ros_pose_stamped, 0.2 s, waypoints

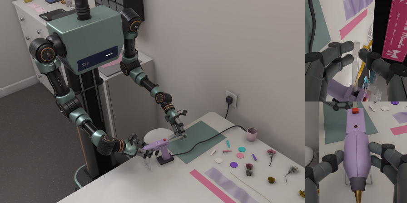R 472 14 862, 19 84 -50, 98 -22 0, 35, tips 0 -25 145, 12 26 146, -12 27 146. L 512 206 860, 89 -21 -40, 39 -11 91, 6, tips 0 12 145, 12 -11 146, -12 -11 147. Camera 1469 -655 2030, -65 47 -59, 62 79 -6
right_pose: {position: {x: 0.4717, y: 0.0143, z: 0.8618}, orientation: {x: -0.676, y: -0.541, z: -0.390, w: 0.313}}
right_gripper: {position: 0.0345}
right_thumb: {thumb_x: 0.0000, thumb_y: -0.0254, thumb_z: 0.1447}
right_index: {index_x: 0.0115, index_y: 0.0256, index_z: 0.1462}
right_middle: {middle_x: -0.0115, middle_y: 0.0268, middle_z: 0.1464}
left_pose: {position: {x: 0.5115, y: 0.2064, z: 0.8598}, orientation: {x: 0.663, y: 0.512, z: 0.343, w: 0.425}}
left_gripper: {position: 0.0056}
left_thumb: {thumb_x: 0.0000, thumb_y: 0.0119, thumb_z: 0.1449}
left_index: {index_x: 0.0115, index_y: -0.0111, index_z: 0.1462}
left_middle: {middle_x: -0.0115, middle_y: -0.0107, middle_z: 0.1467}

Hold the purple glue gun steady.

right_pose: {position: {x: 0.4713, y: 0.0139, z: 0.8616}, orientation: {x: -0.676, y: -0.541, z: -0.390, w: 0.313}}
right_gripper: {position: 0.0195}
right_thumb: {thumb_x: 0.0000, thumb_y: -0.0136, thumb_z: 0.1416}
right_index: {index_x: 0.0115, index_y: 0.0166, index_z: 0.1441}
right_middle: {middle_x: -0.0115, middle_y: 0.0177, middle_z: 0.1442}
left_pose: {position: {x: 0.5113, y: 0.2051, z: 0.8604}, orientation: {x: 0.663, y: 0.512, z: 0.343, w: 0.425}}
left_gripper: {position: 0.0000}
left_thumb: {thumb_x: 0.0000, thumb_y: 0.0003, thumb_z: 0.1400}
left_index: {index_x: 0.0115, index_y: -0.0021, index_z: 0.1429}
left_middle: {middle_x: -0.0115, middle_y: -0.0015, middle_z: 0.1434}
